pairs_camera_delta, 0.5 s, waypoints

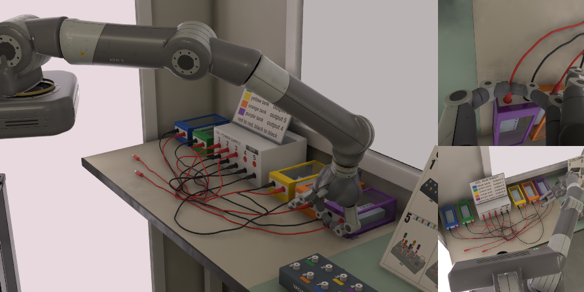R 272 194 1608, -7 79 61, -61 -52 60, 0, tips 0 -13 159, 30 108 171, 0 8 160, -30 95 176. Base. Camera 1590, -1 -93 -36

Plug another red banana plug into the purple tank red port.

position x=+0 y=-2 z=-1 rotation rx=+0.2 ry=-0.1 rz=-0.6 thumb thumb_x=+0 thumb_y=+7 thumb_z=-5 index index_x=+0 index_y=+0 index_z=+0 middle middle_x=+0 middle_y=-11 middle_z=-7 ring ring_x=+0 ring_y=+0 ring_z=+0 | base forward=+1 left=+0 turn_left=+0.1
